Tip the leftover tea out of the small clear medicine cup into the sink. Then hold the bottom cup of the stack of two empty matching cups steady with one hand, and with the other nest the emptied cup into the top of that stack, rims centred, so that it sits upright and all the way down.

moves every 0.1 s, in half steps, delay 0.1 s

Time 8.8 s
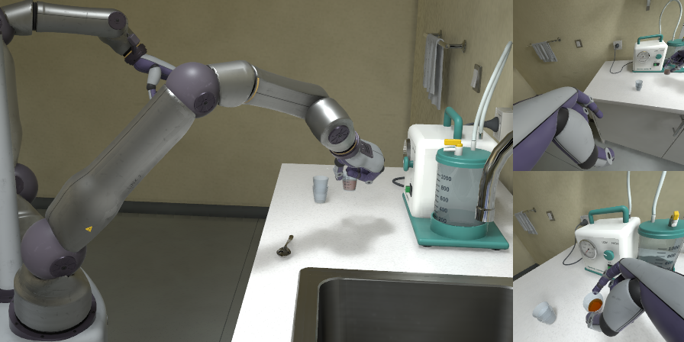C516 R556603608481572567598507520012t516525636i525575638m506533588r489528577 L449578680519592465414498448032t516486637i526412638m506464598r489469588

R504510378t502504500m500500499 L592534491486496492500
R500514381 L592534491486496492500
R500514381 L591534490488496493500
R501514379 L592536488488496493500
R500516381 L590536487488496493500
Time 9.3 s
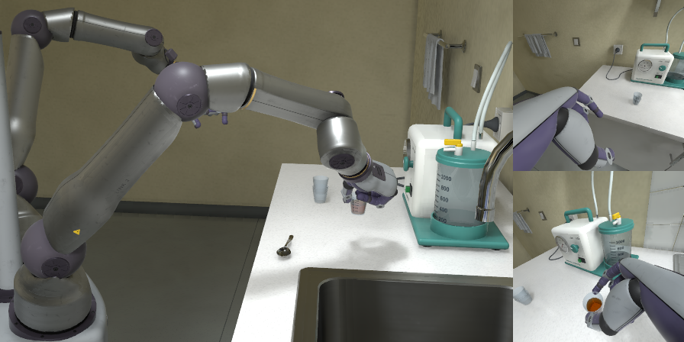C516 R557606575481572567598507520012t517525637i525574638m505533587r489528577 L474587677526585455416497446033t517486637i526411638m505464599r489469589

R500516378 L592538488488494493500
R498516381 L590538487490494494500
R497518383 L588540486490494494500
R497518379 L589542482489494491500
R495520382 L585542480489494491500
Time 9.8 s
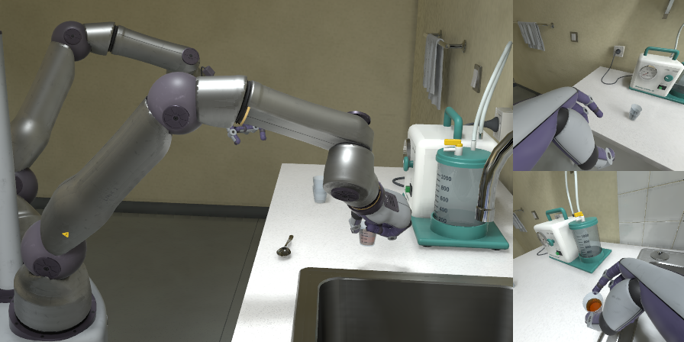C516 R557611542481572567598507520012t517525637i525575638m505533587r489528577 L499597673533578448418496443033t517486637i526411638m505464599r489469589

R493520381 L585544477488492493500
R493518385 L583546476488492493500
R492518394499502502500 L577548474488492493500
R493516411 L566544472490492494500
R494510433 L550536476493494493500
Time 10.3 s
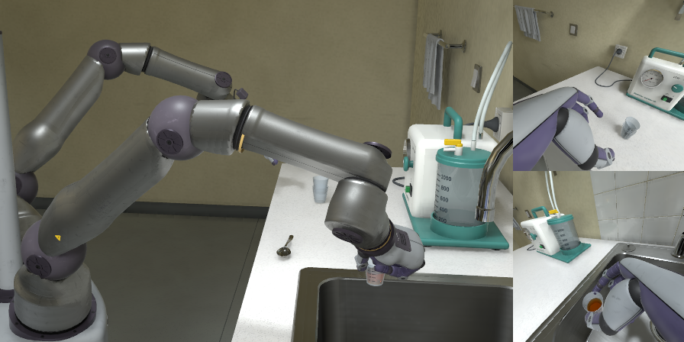C516 R555616511481572567598508520012t517525637i525575638m505533587r489528577 L523609666541570442422495438033t517486637i526411638m505464599r489469589

R495508450 L538530481496494495500
R497504475 L520516491
L505504496498498499500
hold
hold
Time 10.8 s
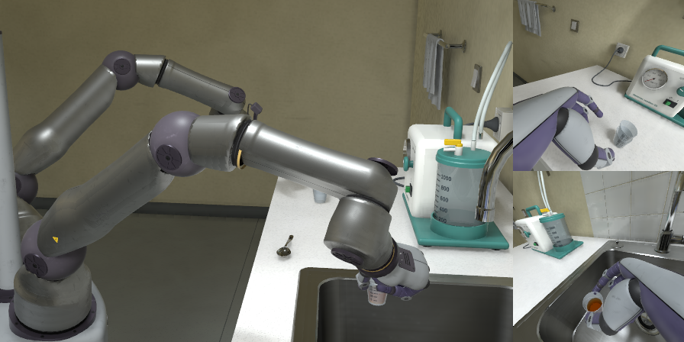C516 R554618500481572567598508520012t517525637i525575638m505533587r489528577 L531615662546566441424495435033t517486637i526411638m505464599r489469589

hold
L500500500
Rt500505499
hold
hold
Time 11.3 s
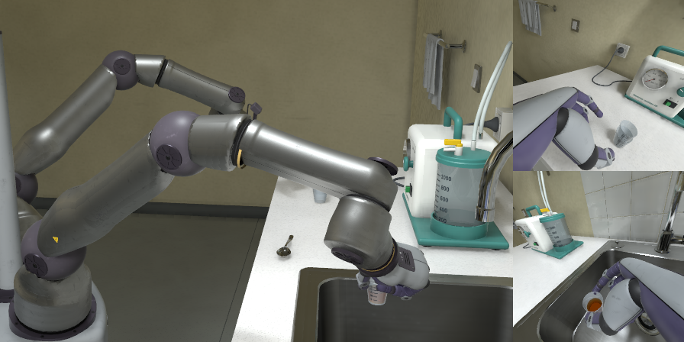C516 R554618500481572566598508520012t517525637i525575638m505533587r489528577 L531615662546566441424494435033t517486637i526411638m506464599r489469589

R501498503488500504500
R501496503472498511500
R501494506458496514500
R503494507450496516500
R504492509446496519500
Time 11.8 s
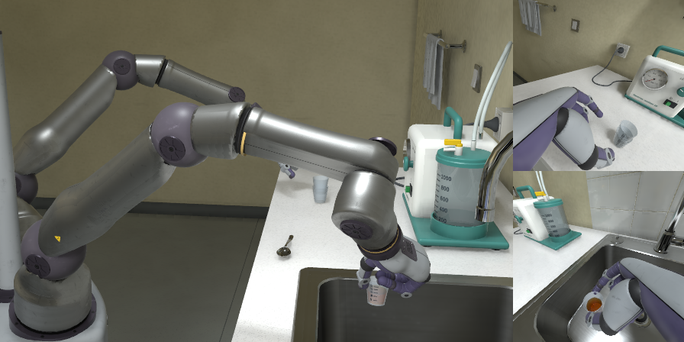C516 R554618500475581552597518519012t517525637i525575638m506533587r489528577 L531615662546566441424494435033t517486637i526411638m505464599r489469589

R506496509444498519500
R505498510441496520500
R505498510441496520500
R505498510441496520500
R504500512442496518500
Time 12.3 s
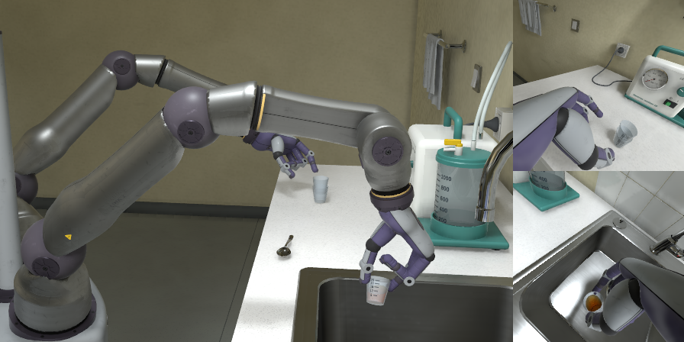C516 R555617500458591506591542506012t517525637i525575638m505533587r489528577 L531615662546566441424494435033t517486637i526411638m506464599r489469589

R504502512442496518500
R503504511442496518500
R503506511440494517500
R503506511440494517500
R503508511440496517500
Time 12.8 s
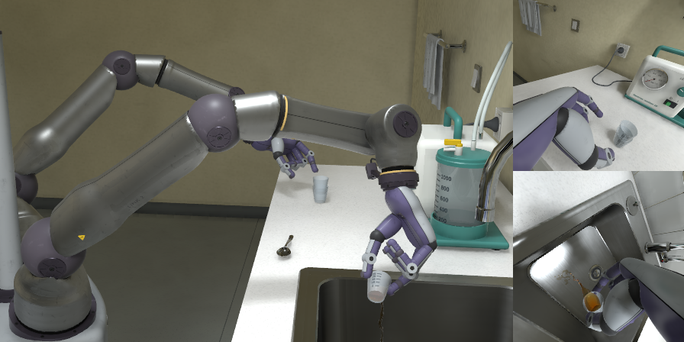C516 R555616501445573459583553483012t517525637i525575638m505533587r489528577 L531615662546566441424494435033t517486637i526411638m506464599r489469589

R502508508443496517500
R502508508446496516500
R502508508447496514500
R501508506455498512500
R501506503466498510500
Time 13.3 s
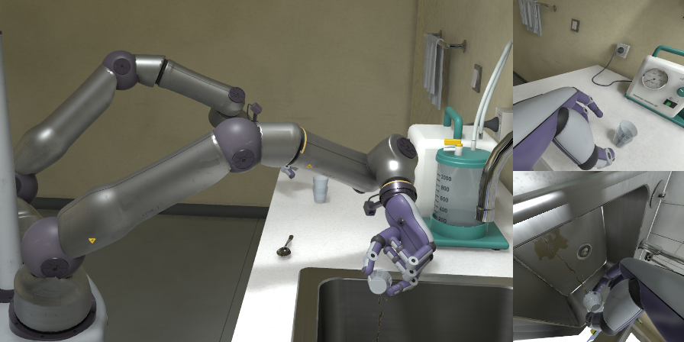C516 R555617502440534428577549459012t517525637i525575638m506533587r489528577 L531615662546566441424494435033t517486637i526411638m506464599r489469589

R500504500481498505500
hold
R498500499499500502500
R500500500
hold
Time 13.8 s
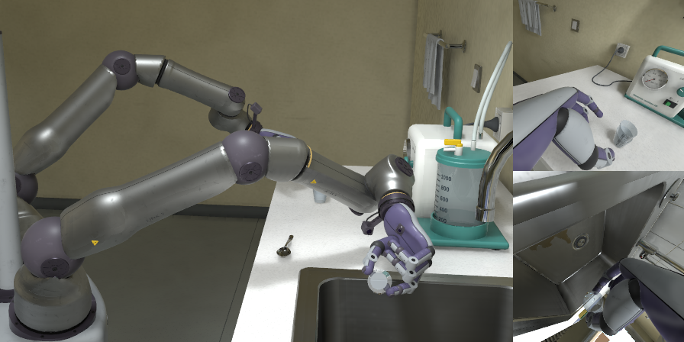C516 R555617502440520423576545452012t517525637i525575638m506533587r489528577 L531615662546566441424494435033t517486637i526411638m506464599r489469589

R500500500503500499500 L501502498t500496500i500503500
R499498497514502497500 L512512488t500493500i500505500
R499496497529502492500 L525522475
R499494494542502488500 L530528469i500505500
R498490492553504486500 L529526468t500499500m500500499r500500499
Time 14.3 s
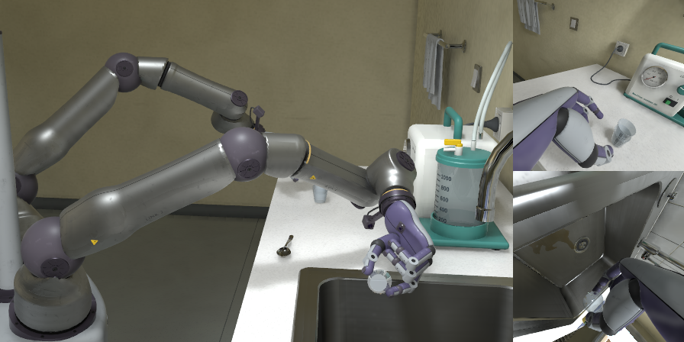C516 R555617502439529426576548456012t517525637i525575638m505533587r489528577 L533618660546566440424494435025t517481637i526415638m506464599r489469589

R499492490559504484500 L525524471t500497499i500505499m500501496r500501496
R498492492560504483500 L521520473t500501500i500501500m500499500r500500499
R497492498560504483500 L518518474t500497500i500505499m500501499r500500498
R496492502560502483500 L514514478t500500501i500501501m500499502r500499502
R496490510560502483500 L508508486t500496500i500504500m500500501
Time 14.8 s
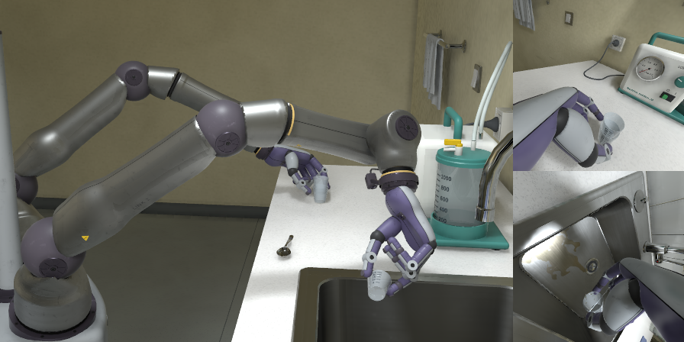C516 R555617502444569454582553481012t517525637i525575638m505533587r489528577 L540624652546566440424494435021t517479636i525420638m505464597r489470586

R496490514560502483500 Lt500496500i500503500
R496492526560500483500 Lt500495500i500505500
R494490536561500481500 Li500505500
R494488552563498482500 Lt500496500i500504500
R495488565562498484500 Lt500498499i500502499
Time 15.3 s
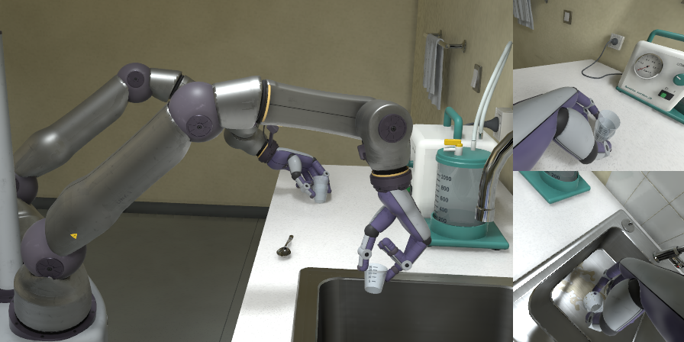C516 R554615509457590500590543508012t517525637i525575638m506533587r489528577 L541625650546566441424494435013t517474637i525425638m506464598r489469588

R495486581559498484500 Lt500496499i500503499m500502496r500501496
R492486594556496485500 Lm500502495r500502495
R491486602554496488500 Lt500495499i499505499m500502495
R492486612552496492500 Lm500502495r500501495
R492484617541496495500 Lm500502495r500501495
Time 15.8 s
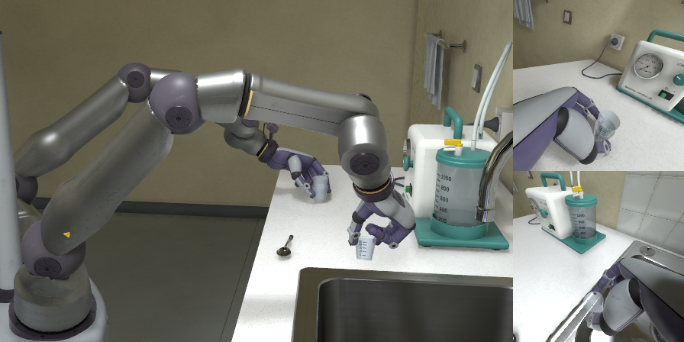C516 R553610534469583546594520527012t517525637i525575638m505533587r489528577 L541625650546566441424494435011t516473636i525426638m506466594r489471584

R490486620532496498500 Lm500501495
R490486623523496500500 Lr500500496
R490486623518496502500
R490486623513496501500
R492486620508496502500
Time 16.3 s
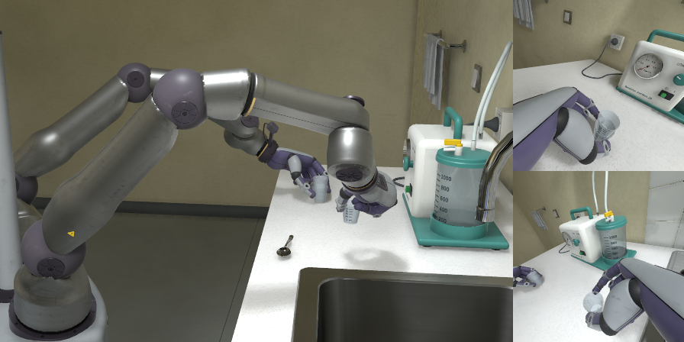C516 R551605567469568566593509535012t517525637i525575638m506533587r489528577 L541625650546566441424494435010t516473636i525426638m505467588r489471577

R491488621505496503500
R490488623505498503500
R490490620508498502500
R491490621508498502500
R492494620507498504500
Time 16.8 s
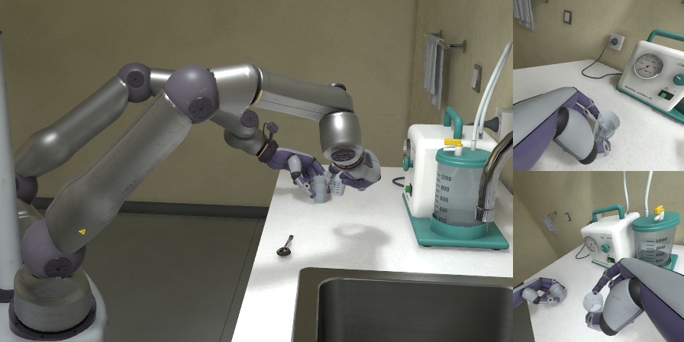C516 R548601600465563569592510538012t517525637i525575638m506533587r489528577 L541625650546566441424494435010t516473636i525426638m506467588r489471577

R490498620507498504500
R491502621508498502500
R492506617508496502500
R492512605505496503500
R494514583503498502500
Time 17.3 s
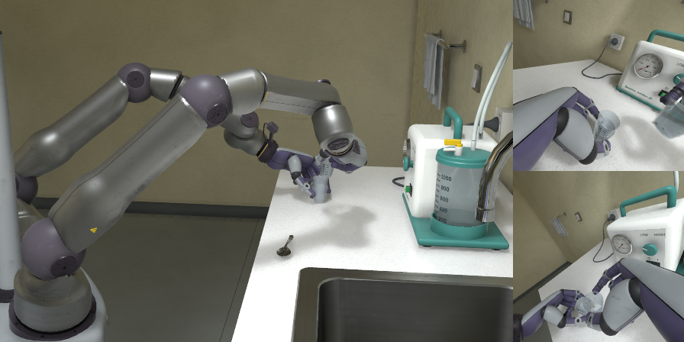C516 R545601632460558571590510542012t517525637i525575638m506533587r489528577 L541625650546566441424494435010t516473636i525426638m506467588r489471577

R496512556503498499500 Lt502496500m500500499
R498510538
R499506521
R500506512
hold
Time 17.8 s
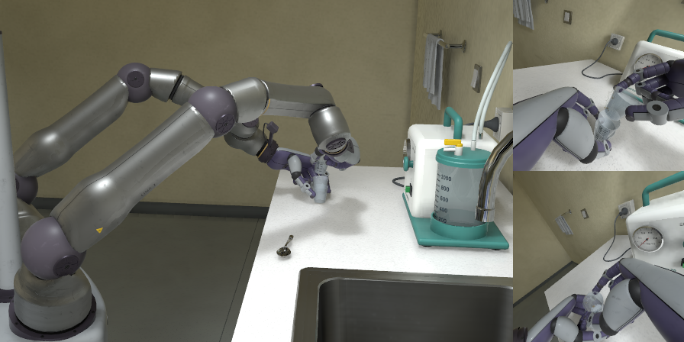C516 R543604647458556571589510544012t517525637i525575638m505533587r489528577 L541625650546566441424494435011t517473637i525426638m506467587r489471577

hold
hold
hold
hold
R503504499
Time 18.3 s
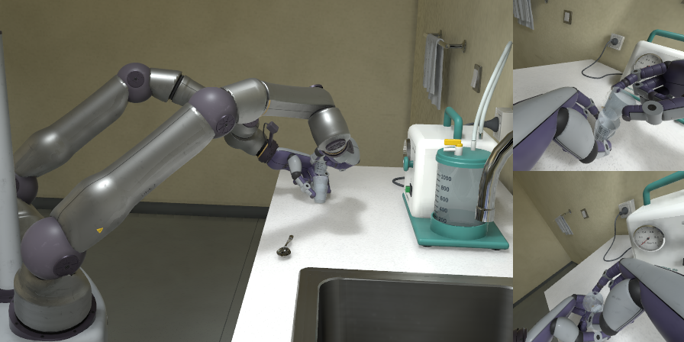C516 R544604648459556572589510544012t517525637i525575638m505533587r489528577 L541625650546566441424494435011t517473637i525426638m506467587r489471577

R504508498
R504510498
R504510498
R501510498
R500510500
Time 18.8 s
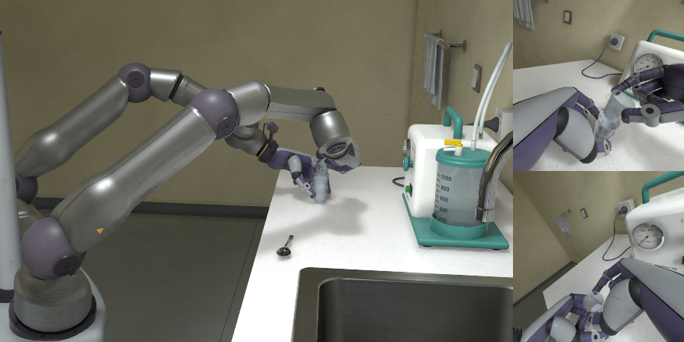C516 R544606647459556572589510544012t517525637i525575638m506533587r489528577 L541625650546566441424494435011t517473637i525426638m505467587r489471577

R500510500
R500510500498498499500
R499508502493498496500
R497506505486500492500
R496504507483502490500
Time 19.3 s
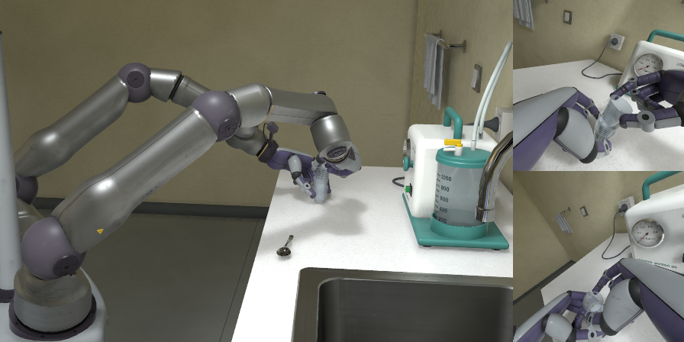C516 R544609647459558570589510544012t517525637i525575638m506533587r489528577 L541625650546566441424494435011t517473637i525426638m505467587r489471577

R497504505483500490500
R497506505485500491500
R498508503486500492500
R498508503491500495500 Lt499495499
R499510502
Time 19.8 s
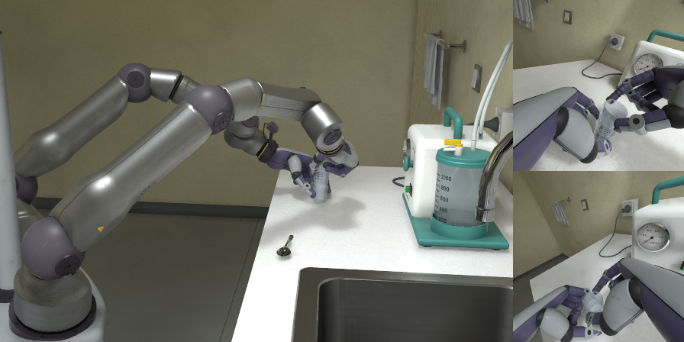C516 R544611648465571561590508543012t517525637i525575638m506533587r489528577 L541625650546566441424494435010t518473637i525426638m506467587r489471577

R500510500
hold
hold
hold
Rt501503500
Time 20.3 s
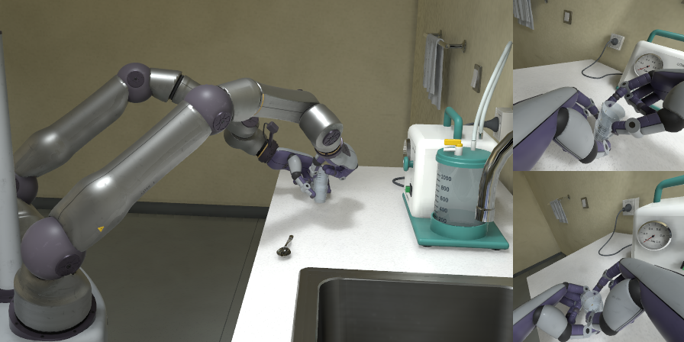C516 R544612648465572560590508542011t517526637i524574638m506533587r489528577 L541625650546566441424494435010t516473637i525426638m506467587r489471577

Rt500501500i500499500
Rt500499500i500501500
Rt500498500i500502500
Rt500498500i500503500
Rt500497500i500503500
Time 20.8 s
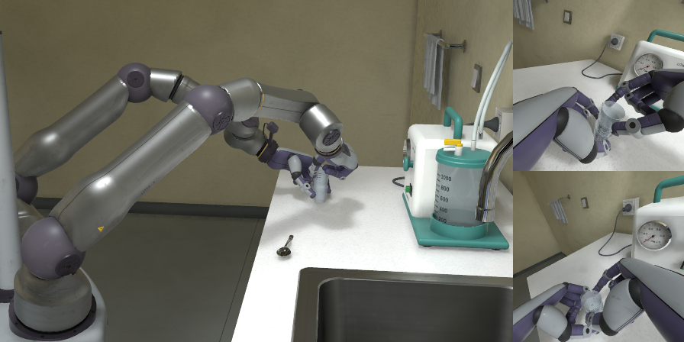C516 R544612648465572560590508542013t517524637i525575638m506533587r489528577 L541625650546566441424494435010t516473637i525426638m505467587r489471577

Rt500495500i501506500m500501503r500500503
Rt500496500m500502507r500501507
Rt500499500m500503509r500502508 Lt501496499
Rm500503508r500502507
R502496497t500498500i500503500m500502505 Lt501497500i500503500
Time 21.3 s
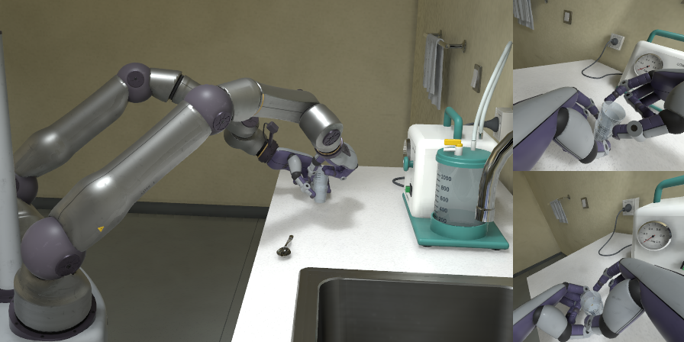C516 R544612648465572560590508542021t516520637i525581638m506534593r489529583 L541625650546566441424494435010t516473637i525426638m505467587r489471577

R508482486t500492500i501508500m500501503r500501503 Lt500499500i500501500
R516468474 Lt500501500i500499500
R519454465 Lt500502500i500499500
R519442458 Lt500502500i500498500
R513428452 Lt500503500i500497500
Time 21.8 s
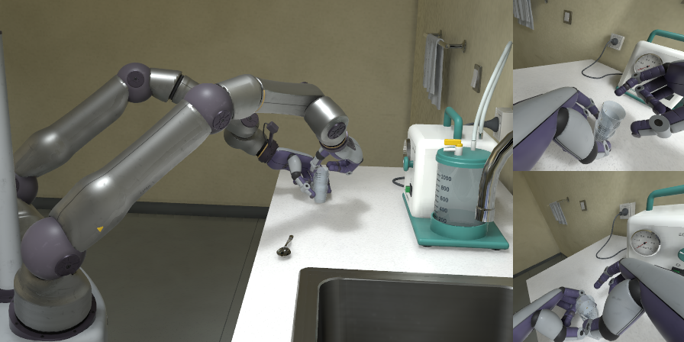C516 R546606643465572560590508542033t516513637i526589638m505536598r489531588 L541625650546566441424494435012t516474637i525424638m505467587r489471577

R510424450 L497496505t500507500i501493500m500499503r500500503
R505422449 L489484514t500512500i501488500m500498507r500499507
R504428455 L482472526t500511500i501489500m500498509r500499508
R501440463 L476458535m500498507r500499507
R502456473 L469448540m500498505r500499505
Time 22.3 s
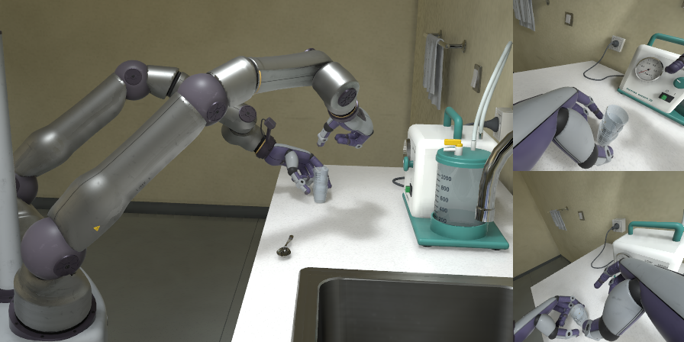C516 R549586630466572560590508542034t516512637i526589638m506536598r489531588 L539622653546566441424495435029t516485637i526413638m506465593r489470583

R499478486 L462434540
L456428537
L456424534m500500501
L459432529r500500501
L466444521500502500500
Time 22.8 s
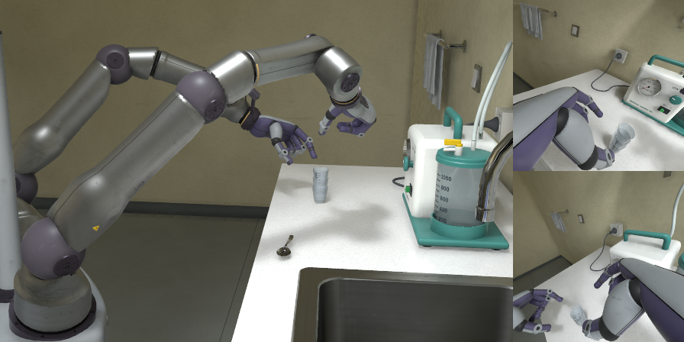C516 R549580627465572560590508543034t516512637i526589638m505536598r489531588 L529604663546566441424495435034t516488637i526410638m505464598r489470588

L477460514
L489478507
hold
hold
hold
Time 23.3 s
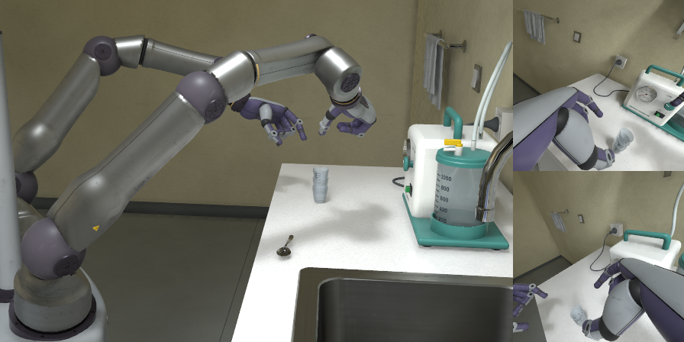C516 R549581627465572560590508543034t516512637i526589638m505536598r489531588 L523595667546566440424495435034t516488637i526410638m506464598r489470588

hold
hold
hold
hold
hold
